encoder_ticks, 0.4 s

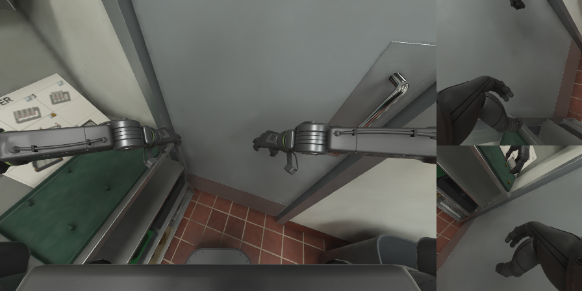R joints 109 62 -124 132 49 -43 28, 459 -174 141, 28 -20 -94, 58 82 0, 42, tips 12 12 105, 20 67 105, 5 66 105, -8 34 56, -18 33 50. L joints 99 63 -113 128 49 -47 30, 480 184 136, 23 20 -95, -69 73 -2, 42, tips 12 -12 104, 20 -66 105, 6 -66 106, -8 -34 55, -18 -33 50. Torso joints 788. Base. Head 0 50. Camera 130 -1 573, 64 0 -77, 0 -100 0
3292,2753,636,3550,2601,1561,2361,42,12,12,105,20,67,105,5,66,105,-8,34,56,-18,33,50,3175,2764,760,3503,2600,1511,2391,42,12,-12,104,20,-66,105,6,-66,106,-8,-34,55,-18,-33,50,788,0,0,2048,2048,2622

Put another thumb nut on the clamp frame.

3293,2754,635,3551,2603,1561,2360,42,12,12,105,20,67,105,5,66,105,-8,34,55,-18,34,49,3115,2726,800,3313,2596,1471,2600,42,12,-12,104,20,-66,105,5,-67,106,-8,-34,55,-18,-33,49,788,0,0,2048,2049,2622
